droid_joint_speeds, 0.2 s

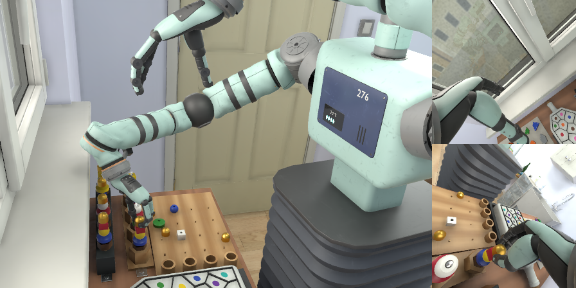R joints 52 29 -35 63 126 -119 -53, 486 -147 123, -1 0 -100, -56 83 0, 14, tips 12 27 104, 20 55 105, 5 53 104. L joints 125 57 -83 100 122 -98 101, 482 84 530, 0 0 -100, -100 0 0, 81, tips 13 10 103, 18 -89 104, 3 -90 105. Torso joints 312. Base. Camera 637 590 705, -36 -82 -45, -93 37 8

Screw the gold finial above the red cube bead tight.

[-0.24, 0.14, 0.13, 0.40, -0.33, 0.55, 0.43, 1.00, 0.000, 0.000, 0.000, 0.000, 0.000, 0.000, 0.000, 0.000, 0.000, 0.00, 0.00, 0.00, 0.00, 0.00, 0.00, 0.00, 0.00, 0.000, 0.000, 0.000, 0.000, 0.000, 0.000, 0.000, 0.000, 0.000, 0.000, 0.000, 0.000, 0.00]
